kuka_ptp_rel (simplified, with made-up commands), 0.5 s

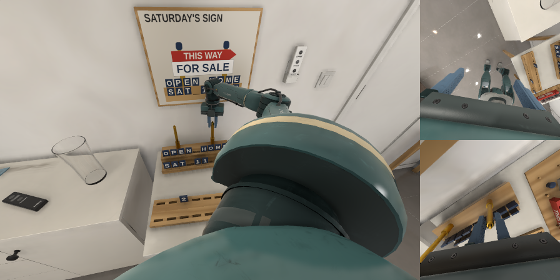R joints 46 75 -45 63 -101 88 -129, 407 -629 209, -1 -1 -100, -92 -39 1, 22. L joints 145 37 -113 98 -46 98 -124, 383 164 541, 0 0 -100, 0 -100 0, 110. Torso joints 471. Base. Head -58 40. Camera 74 -72 649, 41 -65 -64, -85 -53 0

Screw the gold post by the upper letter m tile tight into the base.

R: PTP_REL {A1 0.05, A2 -0.01, A3 0.12, A4 -0.05, A5 0.06, A6 0.09, A7 -1.61}
R: GRIP(0.0)
